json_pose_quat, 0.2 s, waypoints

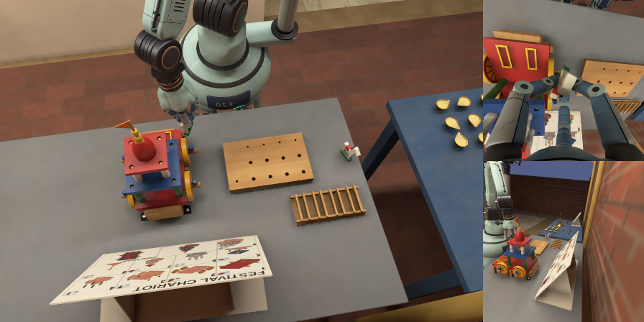R 220 -132 171, 3 9 -100, 39 92 9, 6, tips 0 -17 147, 6 6 145, -6 6 144. Base. Camera 777 -63 968, -45 6 -89, 15 99 -1
{"arm": {"position": [0.220, -0.132, 0.171], "rotation": [0.006, 0.199, 0.979, 0.047], "gripper": 0.006, "thumb": [0.000, -0.017, 0.147], "index": [0.006, 0.006, 0.145], "middle": [-0.006, 0.006, 0.144]}, "base": [0.000, 0.000, 0.000]}

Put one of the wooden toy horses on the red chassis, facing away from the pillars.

{"arm": {"position": [0.217, -0.193, 0.167], "rotation": [0.021, 0.107, 0.993, 0.045], "gripper": 0.000, "thumb": [0.000, 0.001, 0.138], "index": [0.000, -0.008, 0.138], "middle": [0.000, -0.007, 0.137]}}
